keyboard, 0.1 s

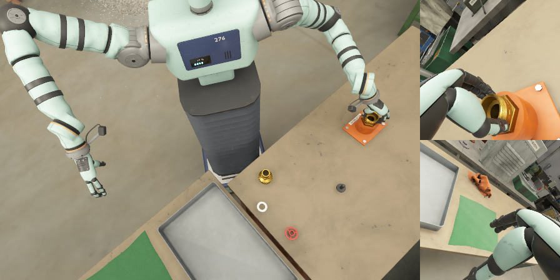R -466 771 250, 0 100 0, 15 0 -99, 81, tips 13 -10 103, 18 89 104, 3 90 105. L 479 1025 523, -1 100 3, -90 -2 43, 39, tips 11 -13 104, 17 -63 105, 2 -67 106. Base. Camera 1112, -14 90 42, 99 16 0

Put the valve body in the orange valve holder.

L> f1 x14 thumb -1 13 6 index 0 -9 3 middle 0 -6 2
